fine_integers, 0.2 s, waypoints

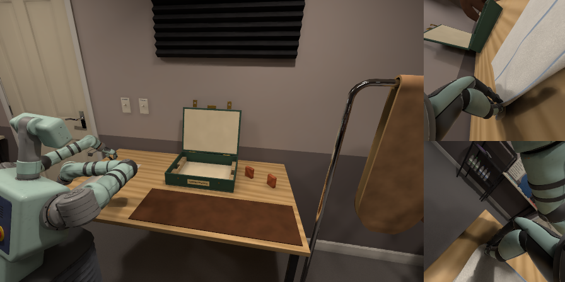R 268 232 31, -4 4 -100, -21 98 5, 0, tips 12 30 104, 17 40 105, 5 40 105. L 701 342 31, 28 13 -95, -55 83 -5, 0, tips 13 -33 104, 18 -42 105, 2 -38 104. Base. Camera -174 -851 703, 84 40 -37, 44 -90 1
26810,23197,3105,3351,-30825,-694,0,1220,2980,10438,1683,3987,10468,542,3954,10533,70144,34220,3136,-8235,27079,616,0,1261,-3259,10442,1837,-4224,10544,245,-3787,10372,0,0,0

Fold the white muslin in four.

26517,24483,2163,3349,-30883,-589,0,1506,5000,9638,1641,2778,9858,433,3318,10147,69872,35398,2211,-8335,27178,774,56,1482,-5430,9481,1595,-2742,9825,361,-3421,10203,-1,19,0
